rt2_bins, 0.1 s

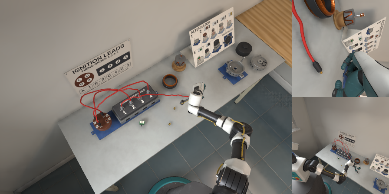R 263 -731 84, -48 -39 -79, 62 -78 0, 18, tips 17 24 107, 17 70 108, 7 44 74, -10 40 66, -22 39 59. Base. Camera 280 16 1374, 21 -37 -90, -87 -48 -1

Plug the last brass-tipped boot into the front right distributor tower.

0 128 127 121 129 126 125 207 128 128 128 128 128 128 128 128 128 128 128 128 128 128 128 128 128 128
